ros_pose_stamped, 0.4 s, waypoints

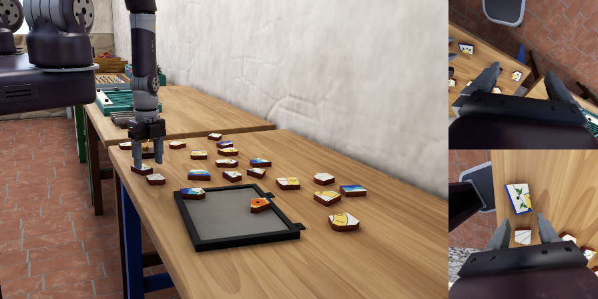R 340 -50 45, 0 0 -100, 100 -9 0, 56. L 297 239 239, -1 0 -100, 0 100 0, 94. Base. Camera -313 -1026 431, 67 68 -29, 72 -70 1
right_pose: {position: {x: 0.3401, y: -0.0502, z: 0.0445}, orientation: {x: -0.737, y: -0.676, z: 0.003, w: 0.000}}
right_gripper: {position: 0.0560}
left_pose: {position: {x: 0.2969, y: 0.2391, z: 0.2386}, orientation: {x: 0.000, y: -1.000, z: 0.000, w: 0.003}}
left_gripper: {position: 0.0940}
base: {forward: 0.0000, left: 0.0000, turn_left: 0.000}

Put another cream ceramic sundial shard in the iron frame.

right_pose: {position: {x: 0.3442, y: -0.0212, z: 0.0332}, orientation: {x: -0.727, y: -0.687, z: 0.001, w: 0.000}}
left_pose: {position: {x: 0.2968, y: 0.2392, z: 0.2384}, orientation: {x: 0.000, y: -1.000, z: 0.001, w: 0.003}}
